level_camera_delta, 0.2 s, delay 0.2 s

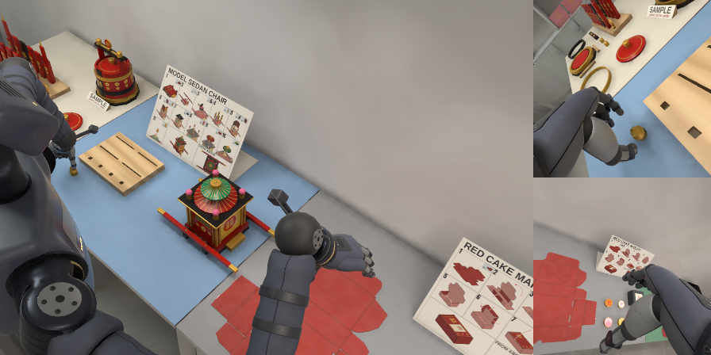R 169 804 511, 0 100 0, 89 0 45, 96, tips 15 -12 123, 21 106 124, 4 106 125, -13 107 122, -28 104 102. L -631 1286 1248, 0 100 0, 62 0 -78, 34, tips 15 -13 124, 15 -80 125, 6 -44 74, -10 -40 66, -21 -39 59. Camera 1353, 4 73 68, 100 -6 0

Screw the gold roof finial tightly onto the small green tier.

R500500499 L500512499500500500494t501496500i500504500m500500500r500500500l500500499
